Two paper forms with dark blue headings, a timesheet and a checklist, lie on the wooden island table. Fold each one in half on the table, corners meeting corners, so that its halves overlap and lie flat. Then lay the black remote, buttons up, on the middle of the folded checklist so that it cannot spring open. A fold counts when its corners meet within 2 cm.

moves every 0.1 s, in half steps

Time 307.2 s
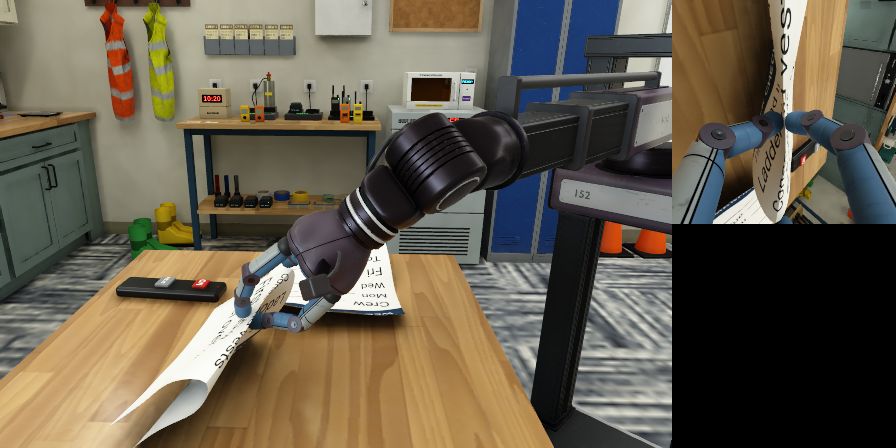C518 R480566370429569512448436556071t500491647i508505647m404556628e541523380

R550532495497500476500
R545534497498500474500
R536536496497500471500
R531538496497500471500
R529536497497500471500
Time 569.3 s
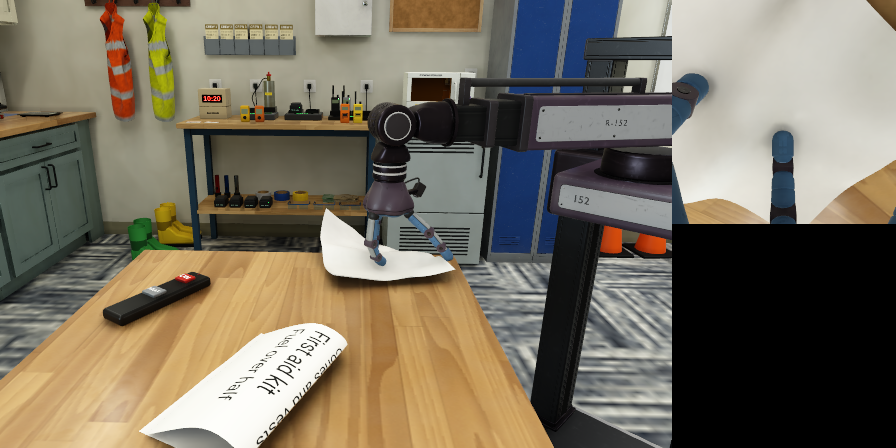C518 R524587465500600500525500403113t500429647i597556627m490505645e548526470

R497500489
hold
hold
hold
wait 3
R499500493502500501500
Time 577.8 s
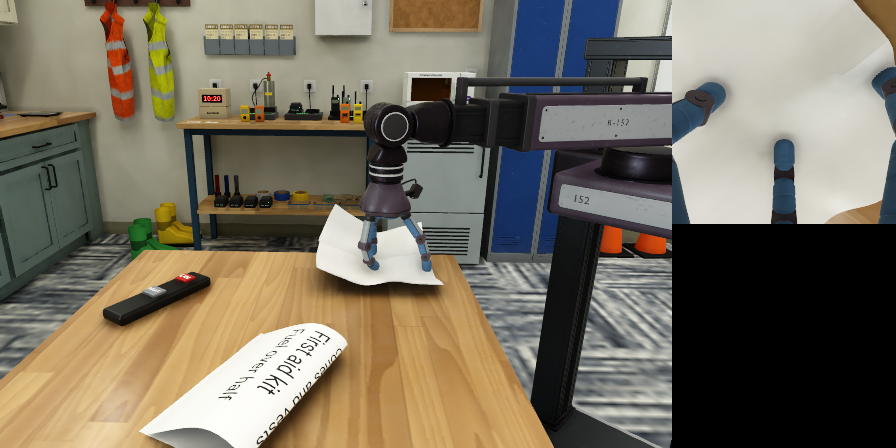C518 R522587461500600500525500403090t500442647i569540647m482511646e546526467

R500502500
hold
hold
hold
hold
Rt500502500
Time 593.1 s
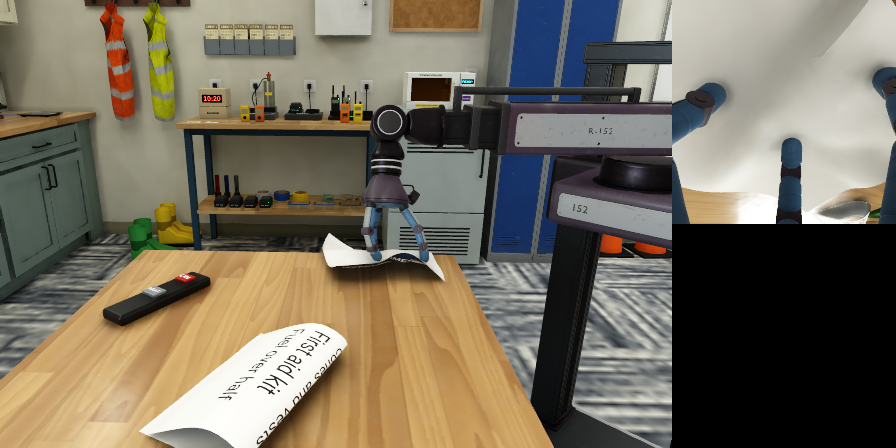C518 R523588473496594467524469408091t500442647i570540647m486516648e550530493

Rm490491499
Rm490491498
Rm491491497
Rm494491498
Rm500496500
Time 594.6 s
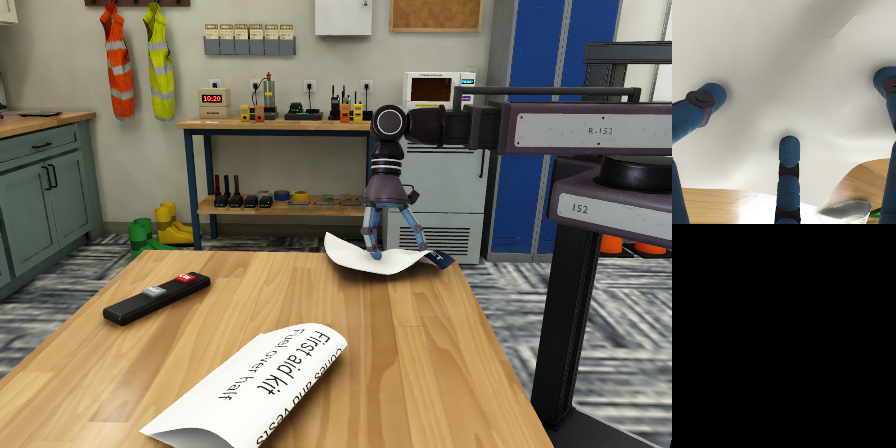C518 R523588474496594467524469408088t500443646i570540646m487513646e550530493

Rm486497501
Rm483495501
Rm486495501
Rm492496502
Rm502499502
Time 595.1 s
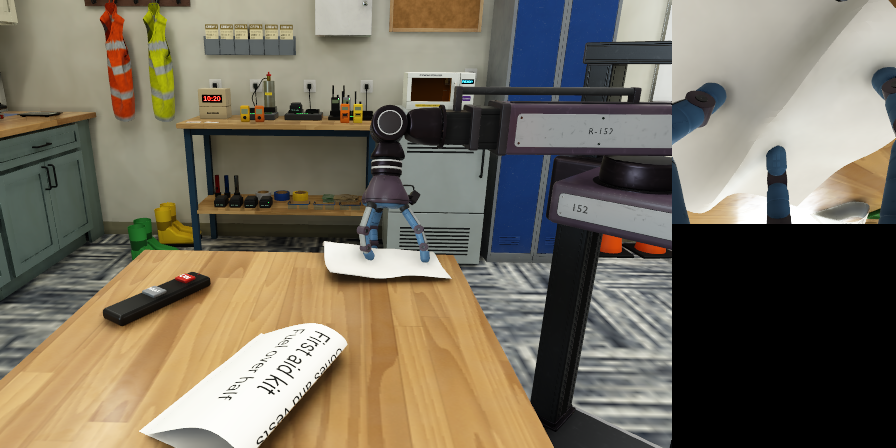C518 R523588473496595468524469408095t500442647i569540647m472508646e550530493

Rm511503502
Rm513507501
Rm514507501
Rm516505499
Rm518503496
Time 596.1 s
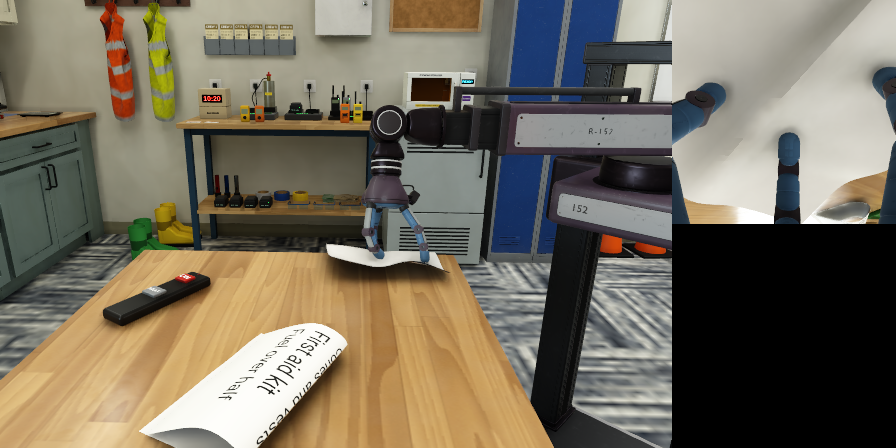C518 R523589473496595468524469408085t500442647i570540647m490509643e550530493

Rm492502503
hold
Rm492502503
Rm488502504
Rm486501504
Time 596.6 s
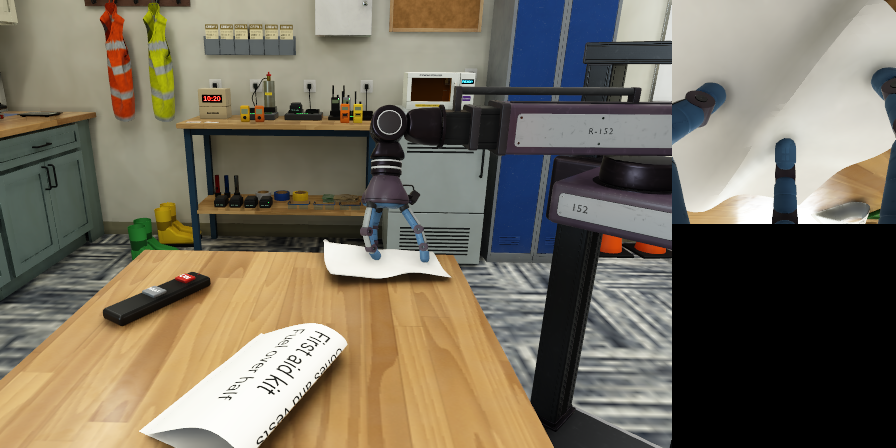C518 R523588473497595468524469408089t500442647i569540647m484511646e550530493

Rm486500504
hold
Rm492499503
Rm496498502
Rm501497502
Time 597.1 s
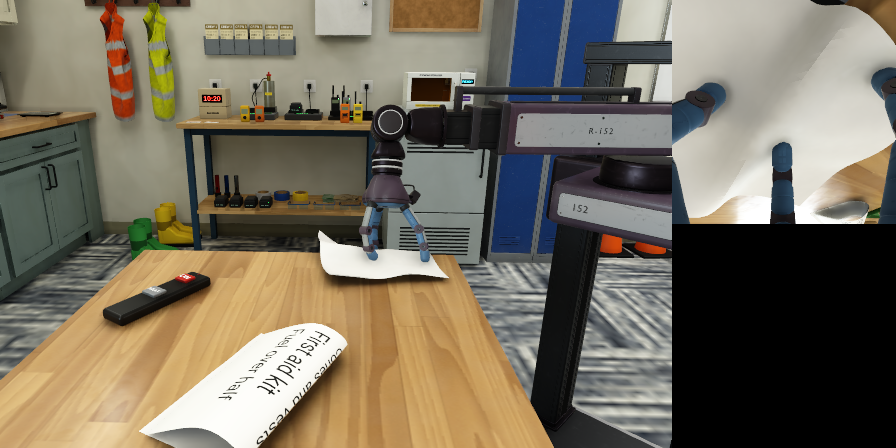C518 R523588473496594467524469408092t500442647i569540647m478511648e550530493

Rm504497501
Rm508497499
Rm510496497
Rm512496496
Rm513495494
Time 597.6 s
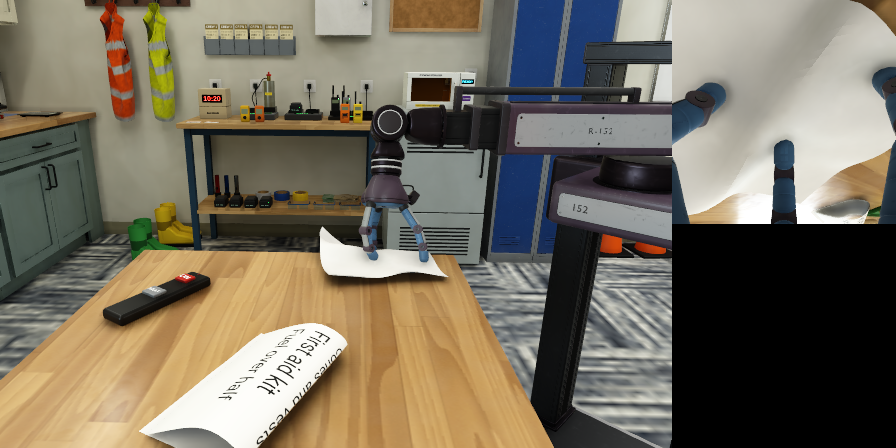C518 R523588473495594467524469408090t500442647i570540647m483511647e550530493

hold
hold
Rm497500501
Rm492503503
Rm491503504
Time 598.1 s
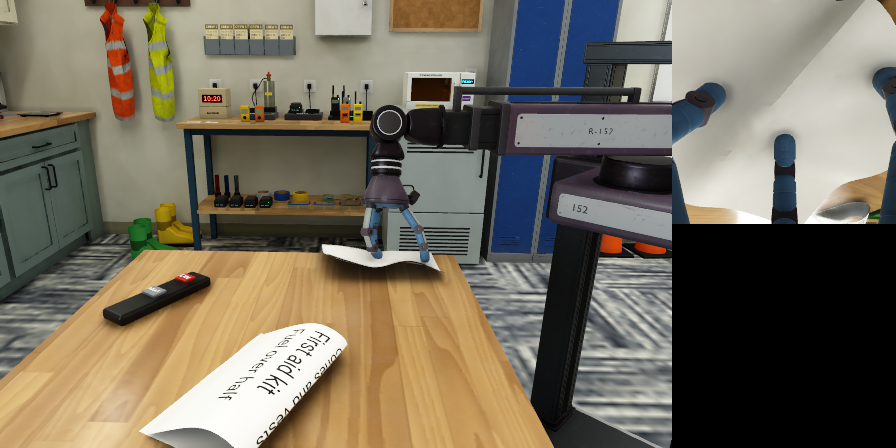C518 R523589473496595468524469408086t500442647i569540647m488508644e550530493

Rm490505504
Rm486506505
Rm484507505
Rm484506504
Rm487503504
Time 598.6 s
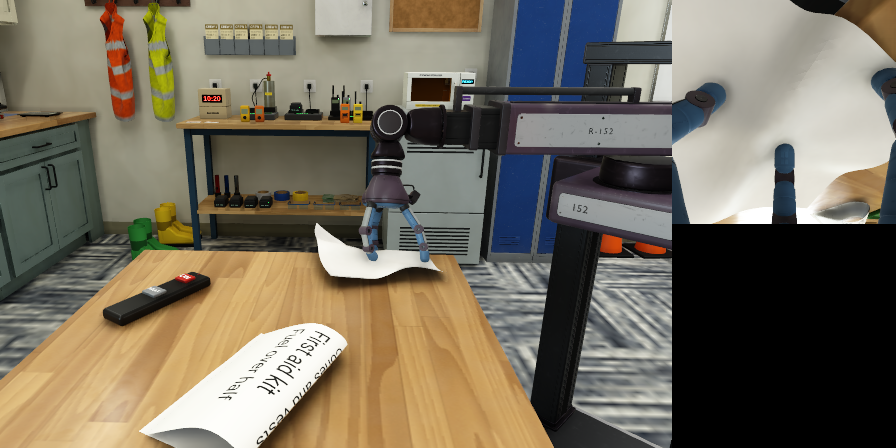C518 R523588473496595468524469408094t500442647i568540647m476515648e550530493

Rm494499502
Rm501494501
hold
R498500499
R500498500
hold
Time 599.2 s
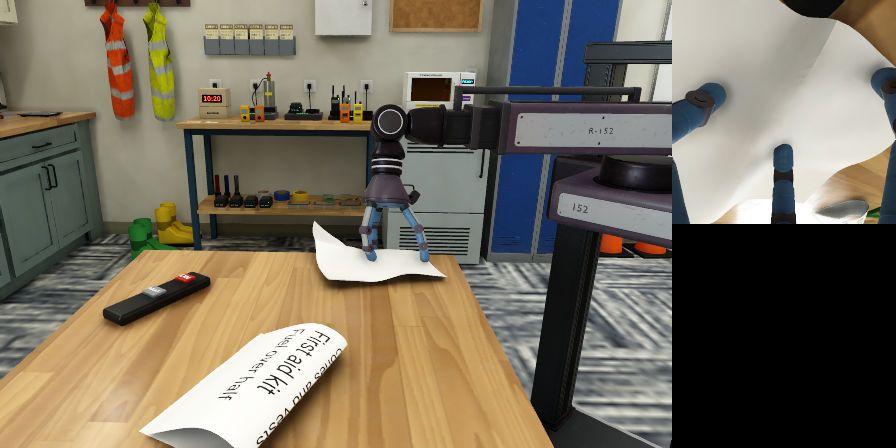C518 R523588473496594467524469408094t500442647i569540647m475513650e550530493

hold
hold
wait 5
R499496502
R499490502
hold
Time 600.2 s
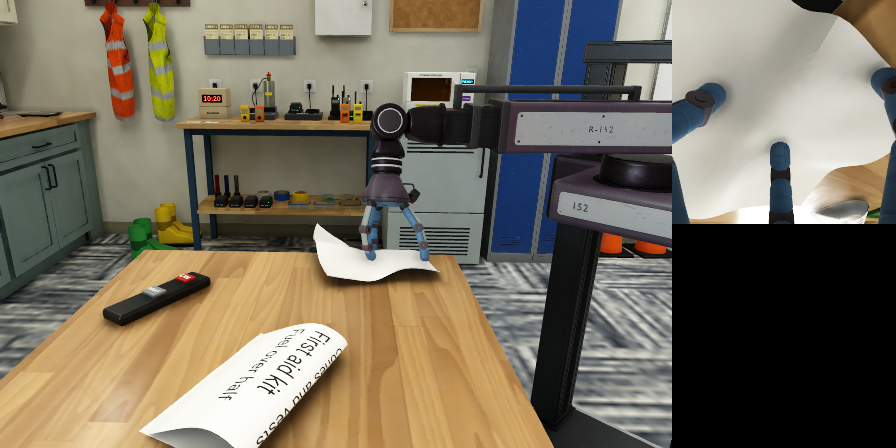C518 R523587473496595468524469408093t500442647i569540647m475510649e550529493

R500492500
hold
hold
hold
hold
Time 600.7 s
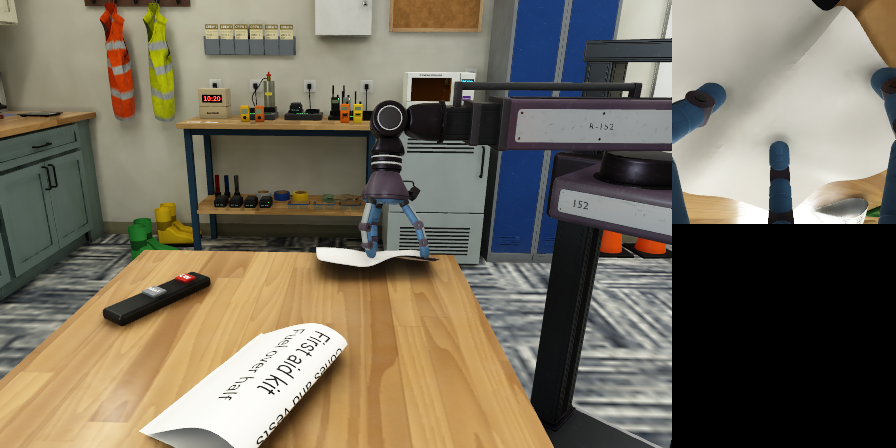C518 R523586473496595468524470408093t500442647i569540647m476509649e550528493

hold
hold
hold
hold
hold
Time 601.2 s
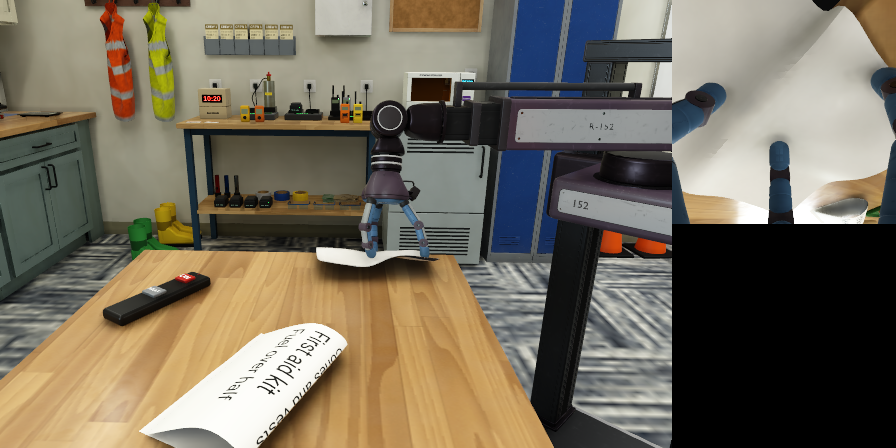C518 R523586473496595468524470408093t500442647i569540647m476509649e550528493

hold
hold
R493494496492508503500
R488488493484516505500
R484482492477520508500
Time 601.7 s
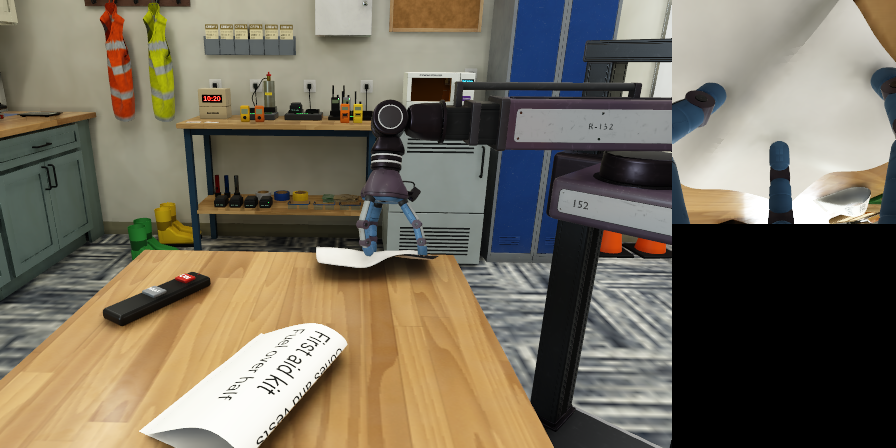C518 R521585472493593463520465408093t500442647i569540647m476509649e551528494

R484480492477520508500
R489486494484514505500
hold
R498498499
hold
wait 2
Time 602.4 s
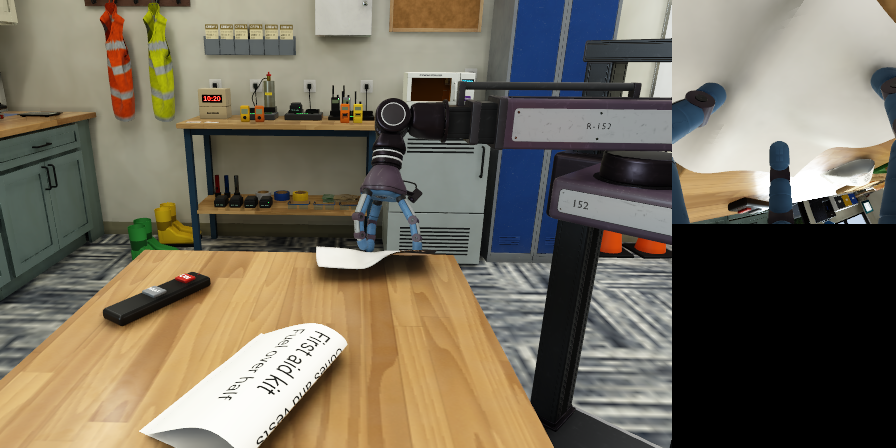C518 R519583471487589456514457411093t500442647i569540647m476509649e553528497

Rt500492500m509498500
Rm511498499
Rt500494500m511498499
Rm512496497
hold
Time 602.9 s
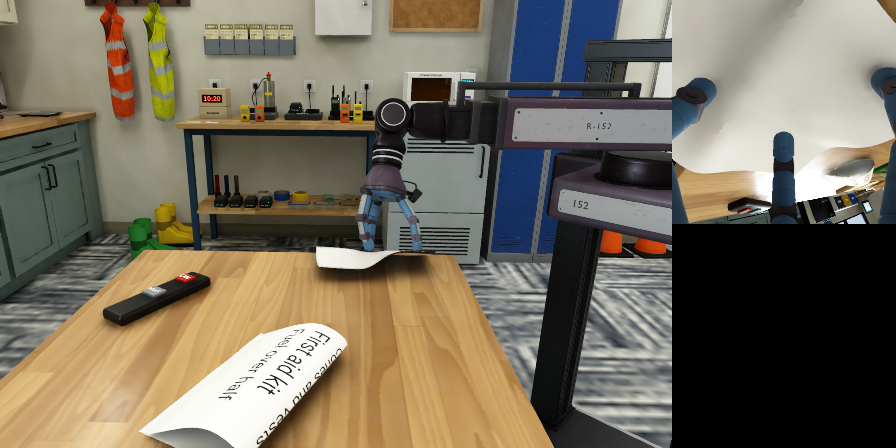C518 R519583471487589456514457411089t500435647i569540647m489506648e553528497

hold
hold
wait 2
R500504500
R500514500e500516500
R500526500e500526500
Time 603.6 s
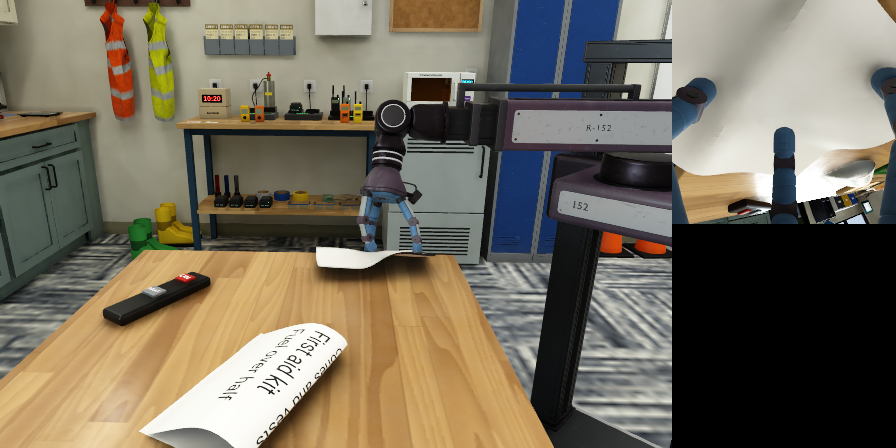C518 R519584471487589456514457411086t500435647i569540647m493504647e553529497

R500528500e500528500
hold
hold
hold
hold
R499486502486502501500
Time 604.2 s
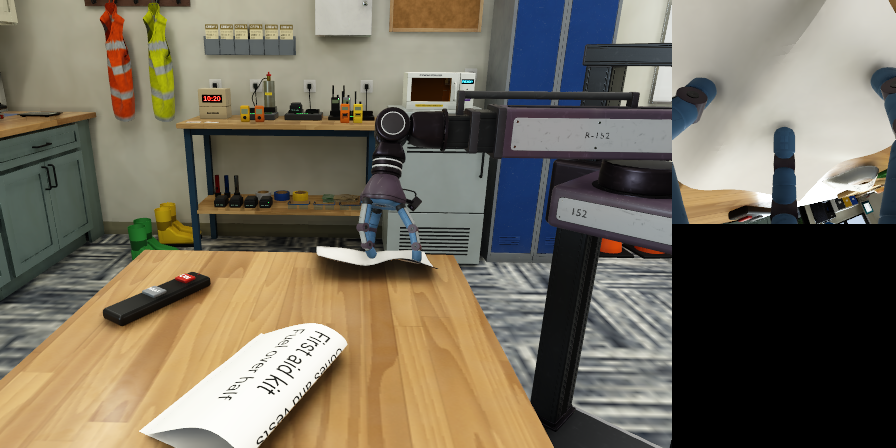C518 R519587471487589456514457411086t500435647i569540647m493504647e553532497

R500474504473502504500
R500474504475502505500
hold
hold
hold
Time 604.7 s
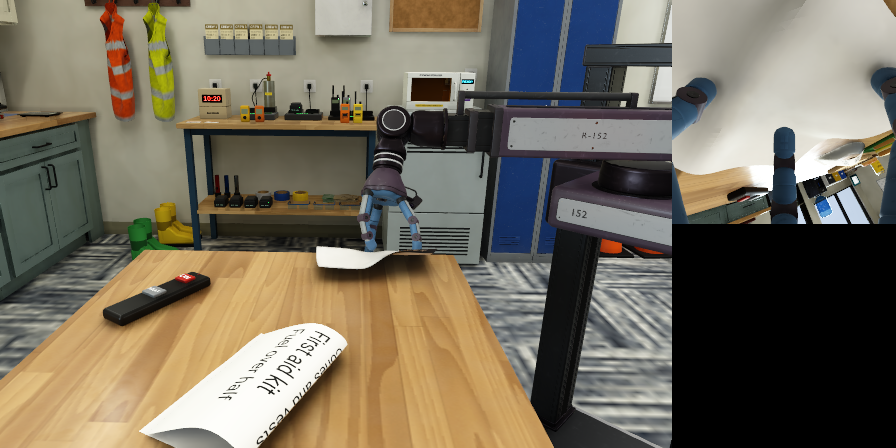C518 R519583471484582445514446417086t500435647i569540647m493504647e554533502

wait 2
R500504500
R500514500e498514499
R500524500e498524499
R500528500e497528501
hold
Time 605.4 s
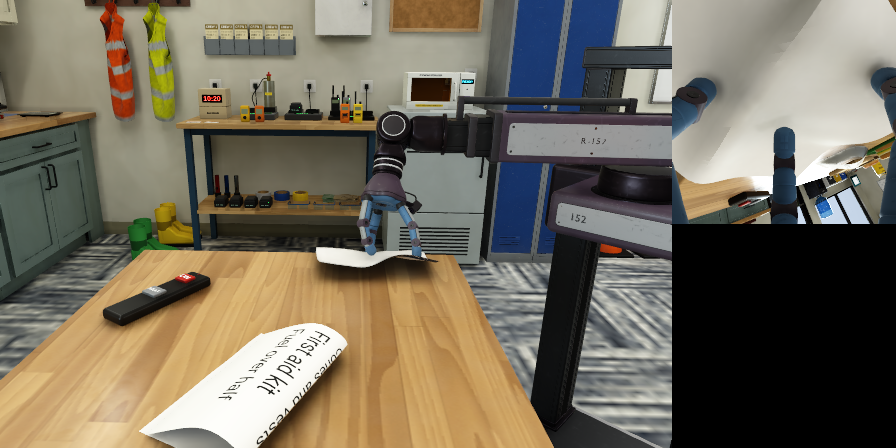C518 R519586471484582445514447417086t500435647i569540647m493504647e554536502

hold
hold
R500500500
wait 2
R499488502489500499500
R500476504480498499500
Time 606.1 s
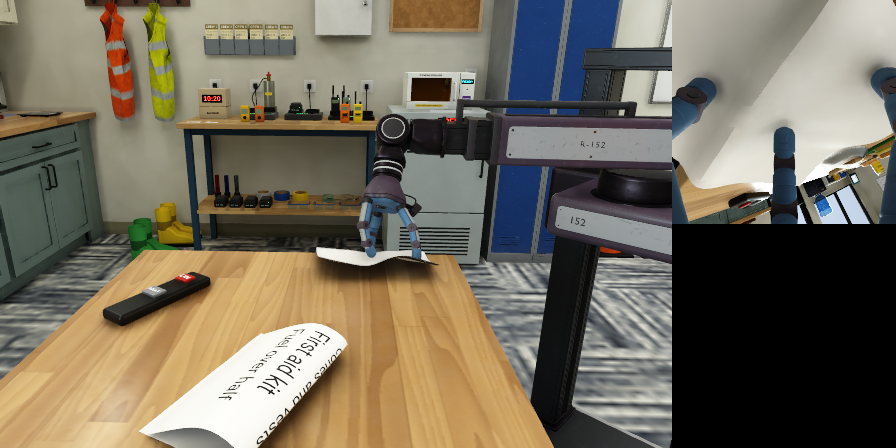C518 R519586471484580442514444418086t500435647i569540647m493504647e554537503

R500476504480498499500
hold
hold
hold
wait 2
R500508500e500510500
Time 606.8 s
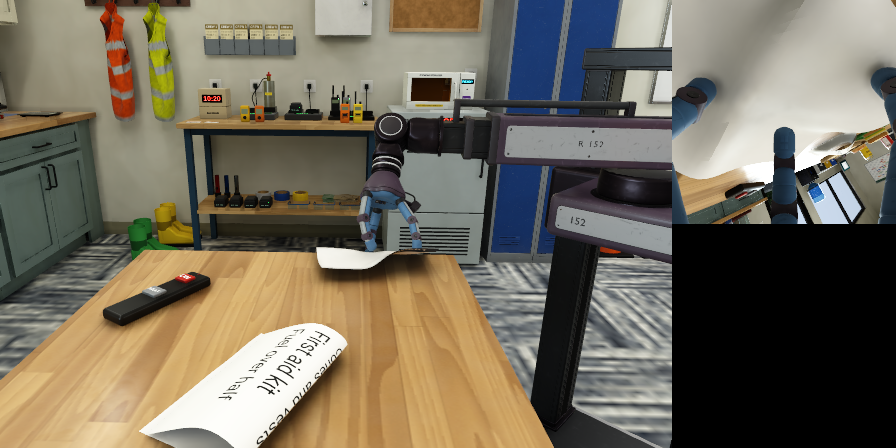C518 R519584472485576437514438423086t500435647i569540647m493504647e553537507

R500520500e500520500
R500528500e502528501
R500522500e502522501
hold
hold
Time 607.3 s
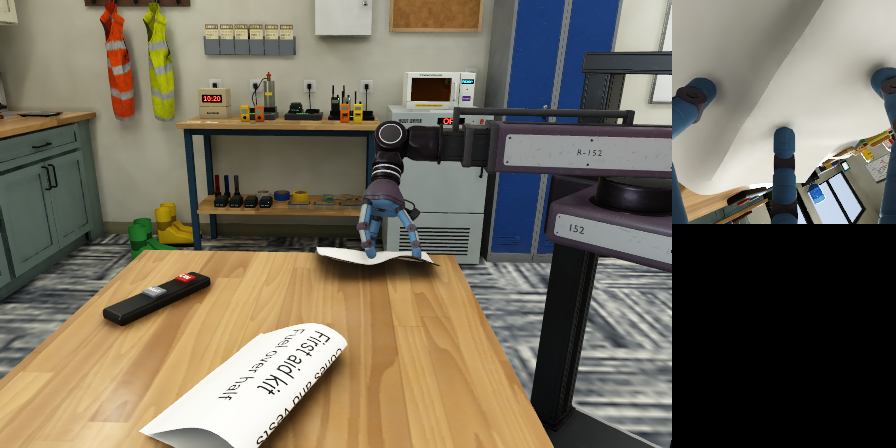C518 R519588472485576437514438423086t500435647i569540647m493504647e553541507

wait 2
R499486502490502502500
R499474502481502501500
R499476502
R499486502491500500500
hold
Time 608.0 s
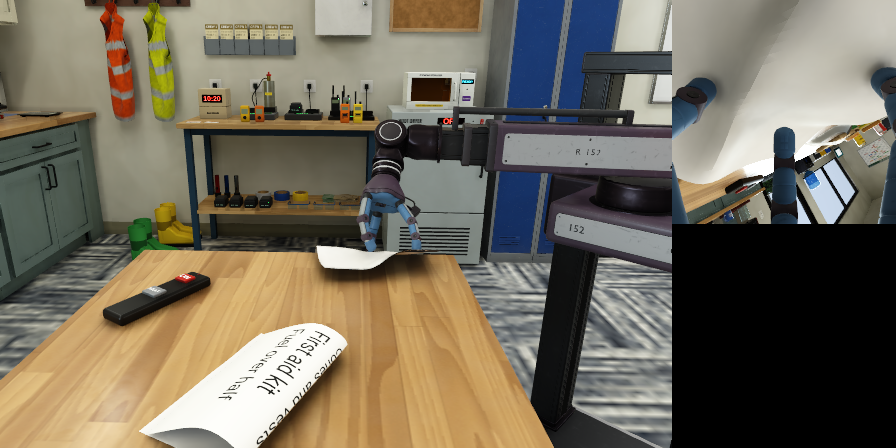C518 R519584472484570431514432428086t500435647i569540647m493504647e554541510

hold
hold
hold
R500504500
R500514500e502514501
R500524500e502526501
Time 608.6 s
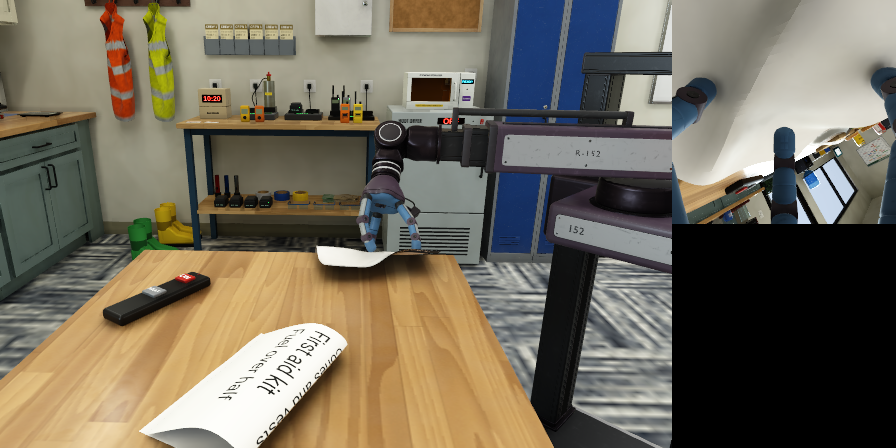C518 R519585472484570431514432428086t500435647i569540647m493504647e554542510

R500526500e502528501
Re502518501
hold
hold
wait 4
R504500500
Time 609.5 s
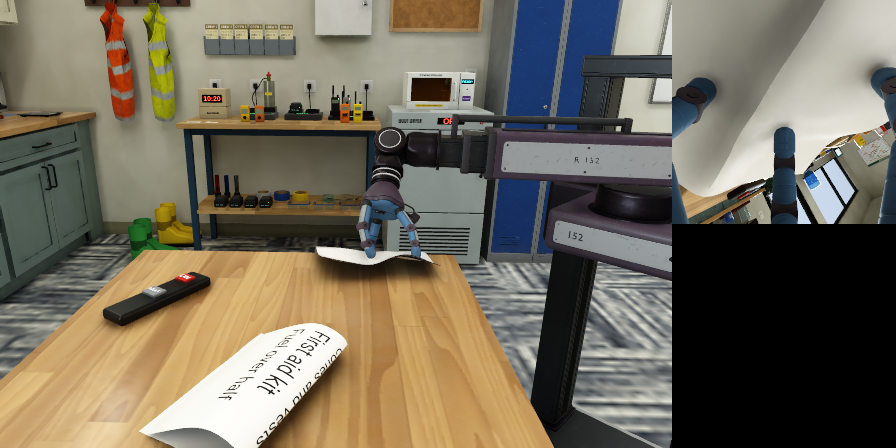C518 R519588472484570431514432428086t500435647i569540647m493504647e554545510

R507500499
hold
hold
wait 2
R500502500
R500504500
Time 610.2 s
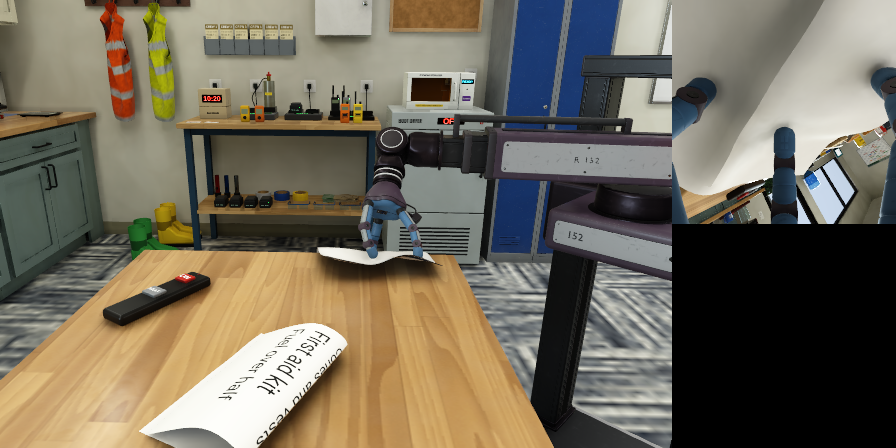C518 R520588472484570431514432428086t500435647i569540647m493504647e555545510

hold
hold
hold
hold
Rt500518500
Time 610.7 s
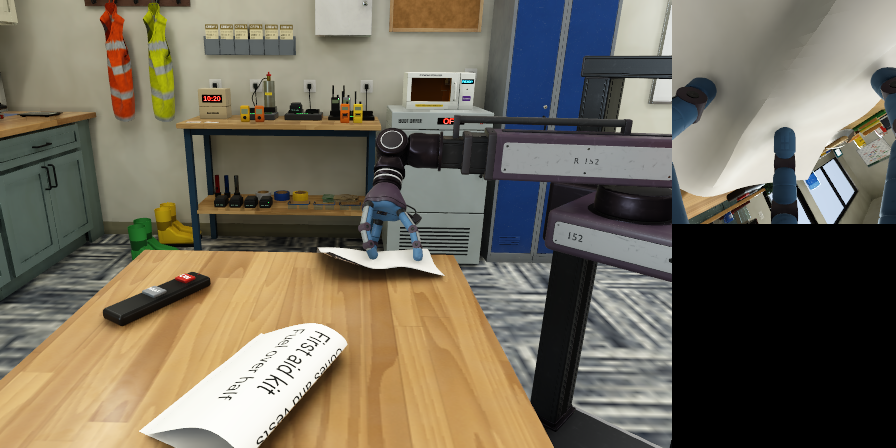C518 R520588472484570431514432428086t500435647i569540647m493505647e555545510

Rt500520500
hold
hold
Rm499498500
Rm499497500
Rm499496500
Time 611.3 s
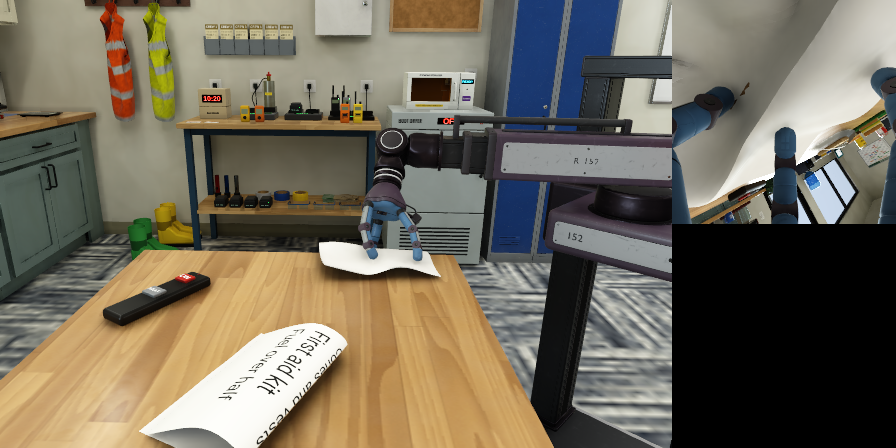C518 R520589472484570431514432428077t500449647i569540647m493505647e555545510

Rm498495500
Rm498494500
Rt500509500m498493499
Rt500514499
Rt500520498m498492498
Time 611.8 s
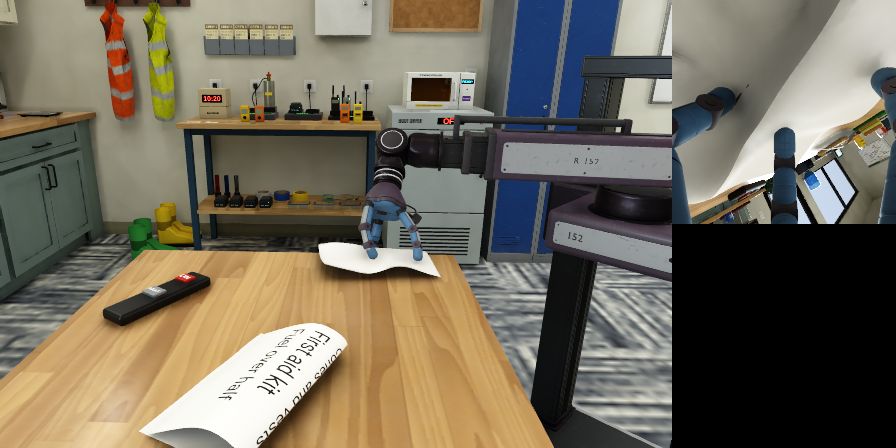C518 R520589473484570431514432428076t500450647i569540647m493505647e555545510

Rt500524496
Rt500526495m499491498
Rt500526494m500489497
R500498491m501488497
R500496491496498500500t500521495m503486496
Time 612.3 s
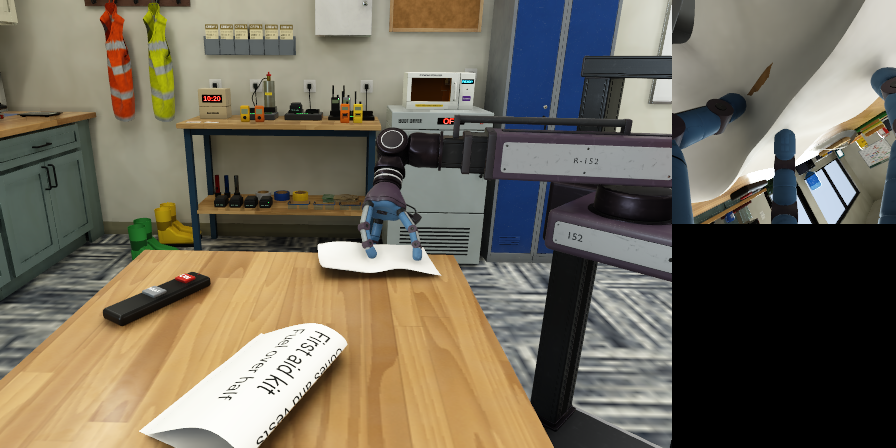C518 R520589474483571431514433427071t500459646i569540647m492506647e555545511

R500496491
R500496491
R501498494
hold
hold
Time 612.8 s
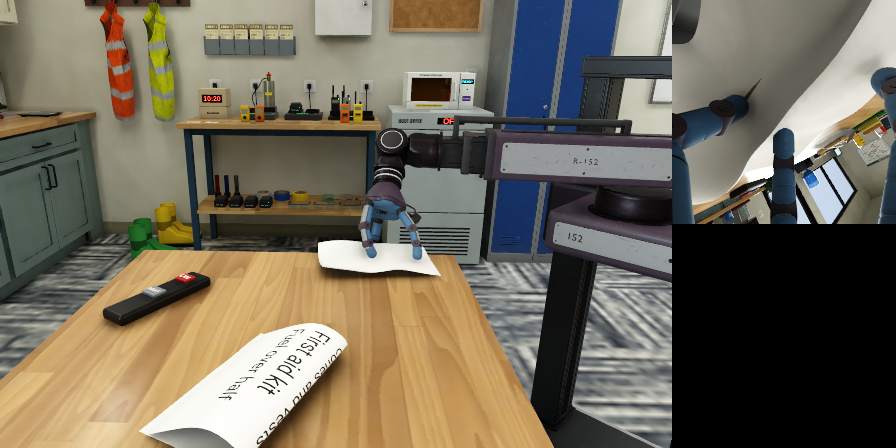C518 R520589474483570430515432428070t500461646i569540647m492505647e555546512

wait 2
R502496492
R501496494
R500498496
R500498496
Rt500489502m502500499
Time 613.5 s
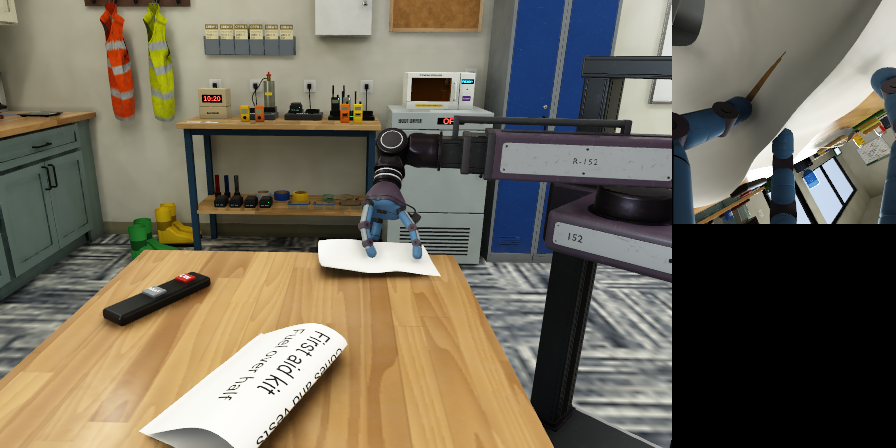C518 R520589475484570430515432428068t500464645i569540647m491504647e555546512

R501498494t500480502m504500498
Rt500474501m505500497
Rt500493500m505501498
Rt500507500m501500500
Rt500512500m498500501
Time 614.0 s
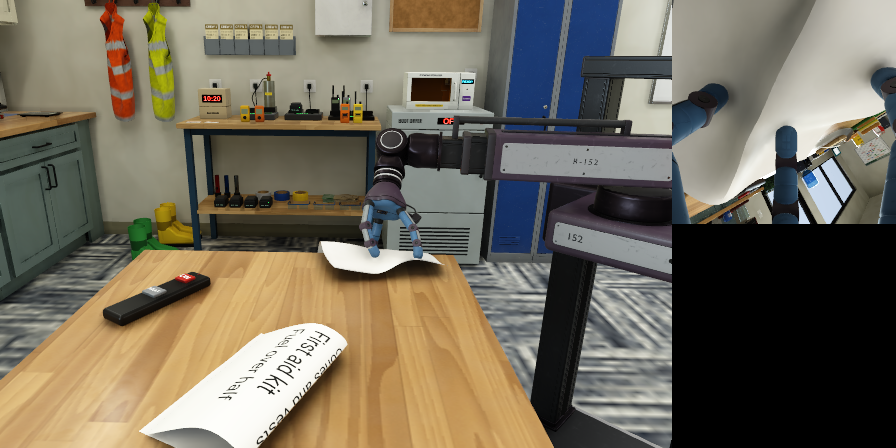C518 R520588474484569430515431429077t500446647i569540647m496505645e555546512

Rt500508500
hold
hold
Rm499500501
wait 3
Rt500509500
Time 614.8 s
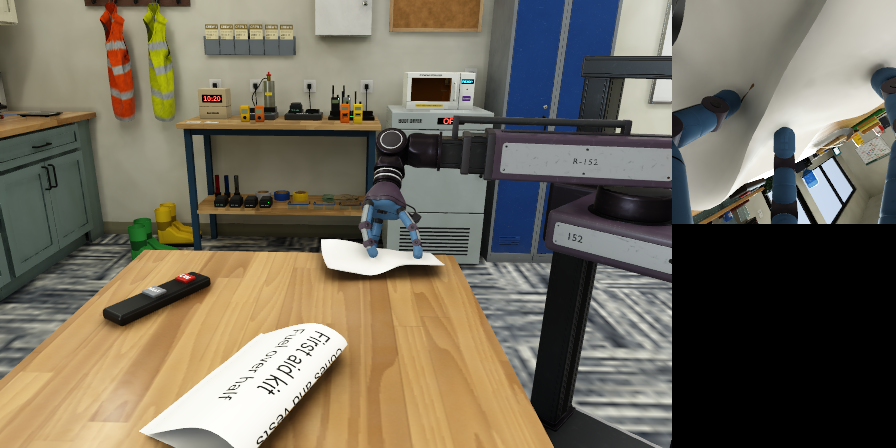C518 R520588474484569430515431429073t500454647i569540647m493504647e555546512

R499498502
hold
Rt500505499
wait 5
R501500498
R502500501
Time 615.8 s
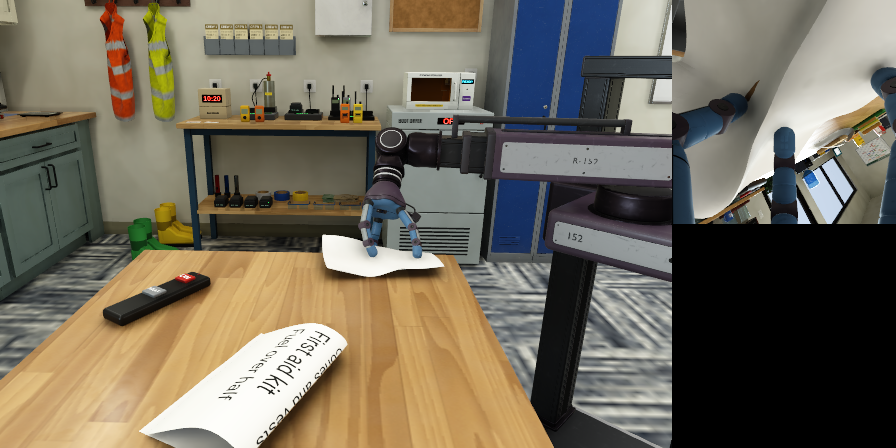C518 R520588475484570430515432428070t500459647i569540647m493504647e555545512

R503500504
R502500505
hold
R499500502
hold
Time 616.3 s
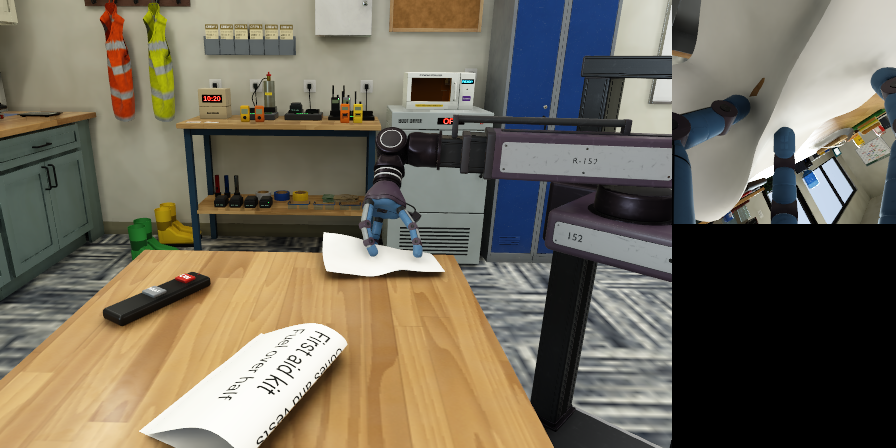C518 R521588475484570430515432429068t500462647i569540647m493504647e555545513

hold
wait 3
Rt500508500
Rt500512500
hold
hold
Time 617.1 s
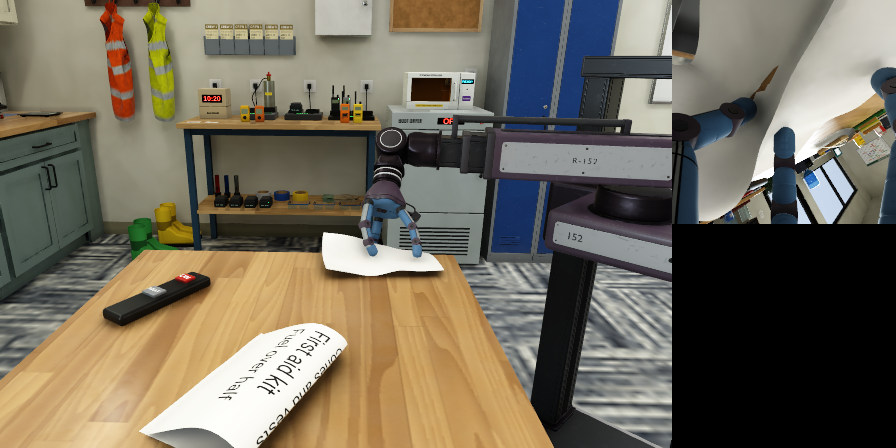C518 R520588476484570430514432428064t500467648i569540647m493504647e555545513

Rt500512498
R500498496t500517496
Rt500521494
Rt500522493
Rt500522491
Rm500497499
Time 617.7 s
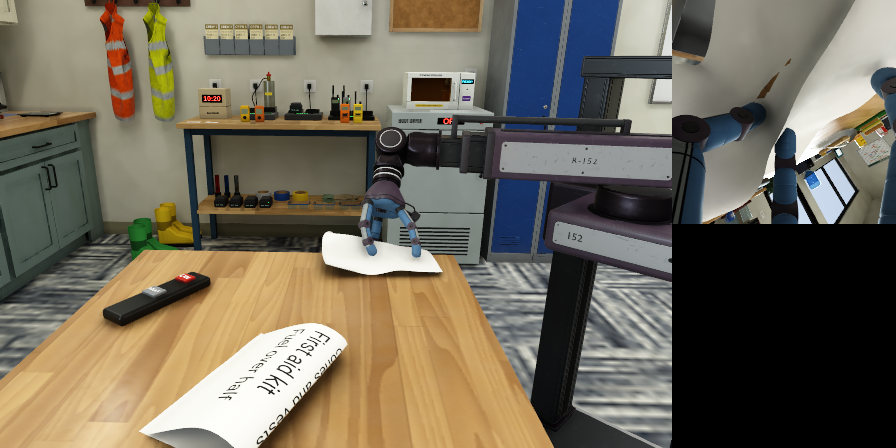C518 R520589477484570431514432428059t500476647i569540647m493506647e555545514

Rt500516492m501496498
Rt500512493m501494497
Rt500508495m502493497
Rt500504498
hold
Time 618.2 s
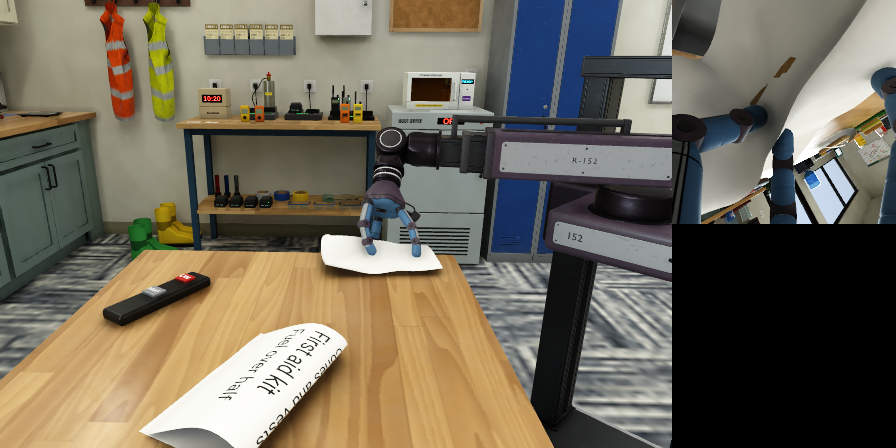C518 R520588477484570431514432428059t500476644i569540647m492503646e555545514

R502498492
R501498494
R502498496
R502498496
R503498499t500495504m501503502
R502498501t500494505m502504502
Rt500493505m503505502
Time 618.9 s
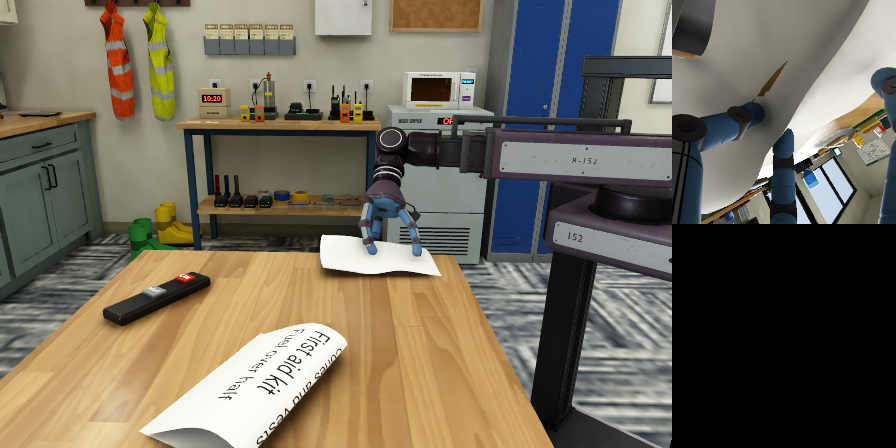C518 R521588477484570430515432428062t500472648i569540647m493505647e555545514

Rt500499501m501501500
R500500500t500503498m500498499
Rt500504497m499497499
Rt500503498
R499500502
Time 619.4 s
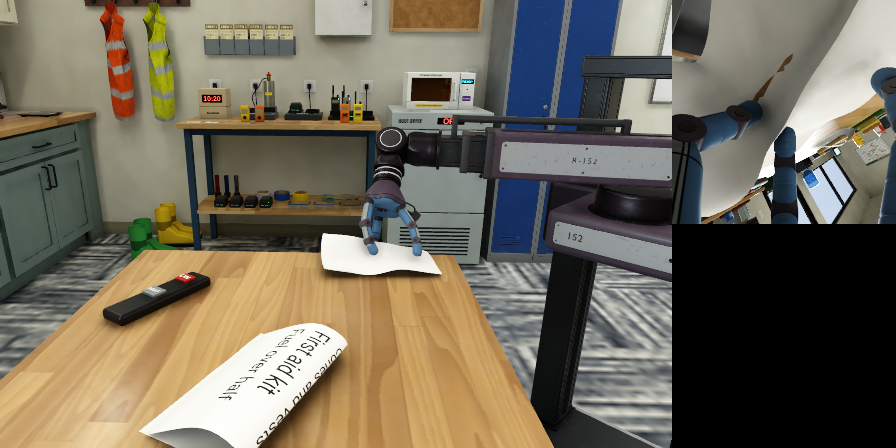C518 R521588477484570430515432429061t500472647i569540647m494504647e555545514

R500500500
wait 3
R500500500
hold
hold
R500500504
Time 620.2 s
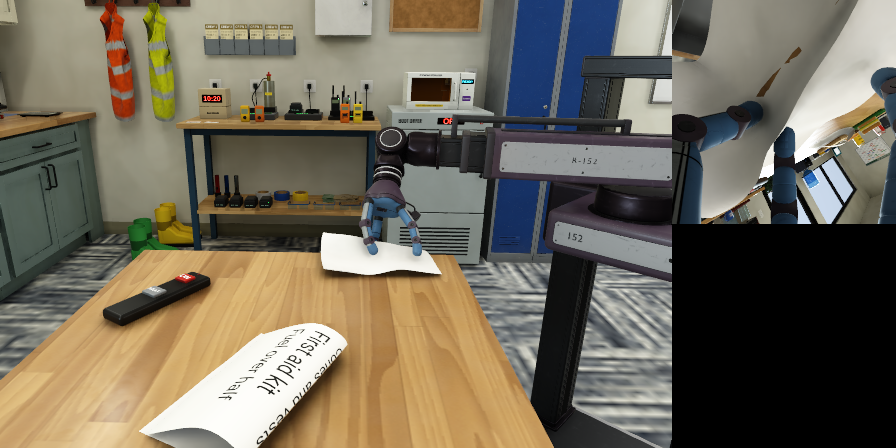C518 R521588477484570430515431429061t500472647i569540647m494504647e555545514

R500500509
R502500510
R501500507
hold
hold
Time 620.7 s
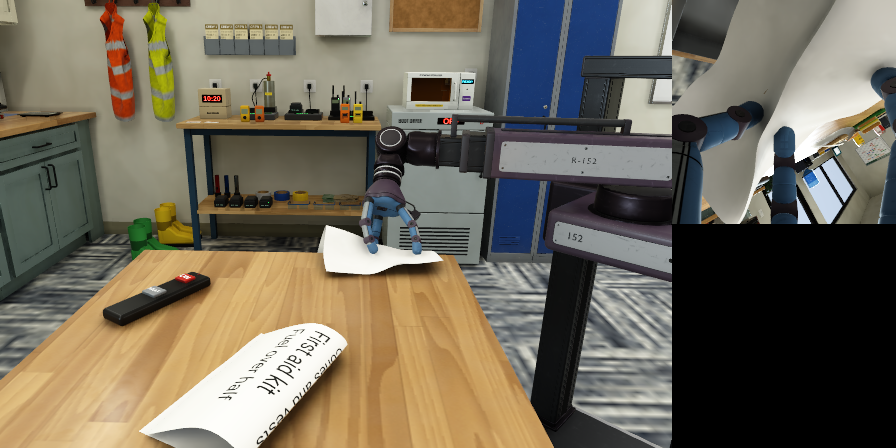C518 R521588479484569430515431429060t500473647i569540647m494504647e555545516

hold
hold
hold
R499500497
hold
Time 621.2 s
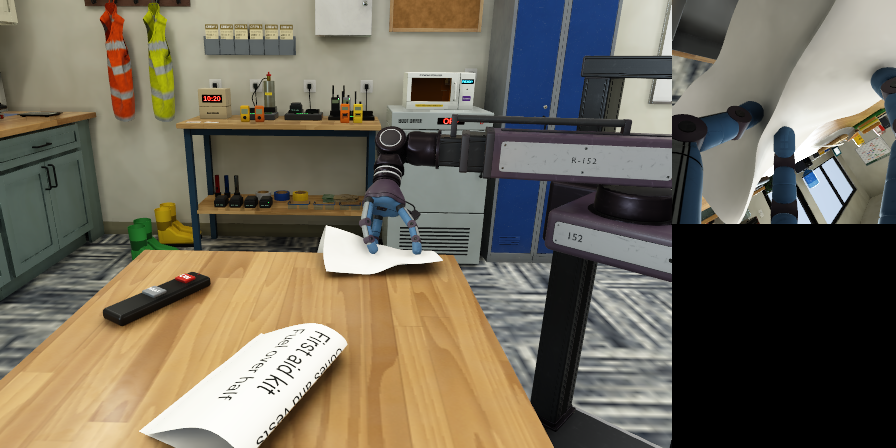C518 R521588479484569430515431429060t500473647i569540647m494504647e555545516

hold
hold
hold
Rt500510502
Rt500509503
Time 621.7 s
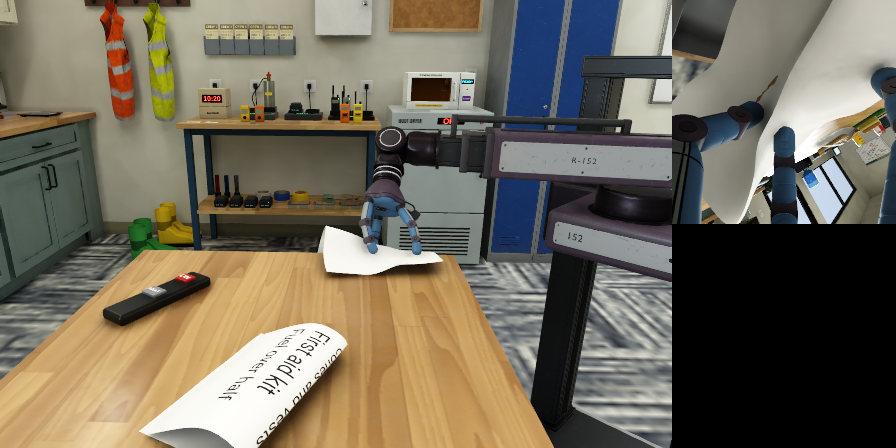C518 R521588478484569430515431429059t500475648i569540647m494504647e555545515

Rt500511501
Rt500513498
Rt500512497
Rt500512496
Rt500519492
